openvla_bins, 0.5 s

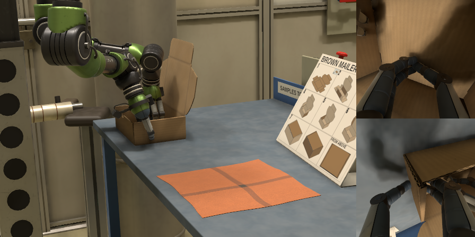R -90 47 1871, 26 76 59, -33 -51 79, 17, tips 0 -16 143, 12 18 146, -12 18 146. L -71 27 2010, 17 98 -8, -32 13 94, 0, tips 0 2 142, 12 -5 145, -12 -4 145. Base. Camera 536, -4 -97 -25

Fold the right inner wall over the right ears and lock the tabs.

128 128 127 132 127 129 0 128 127 129 128 128 128 128 128 128 128 128 128 128 128 128 1 128 119 123 128 136 125 128 135 125 128 128 128
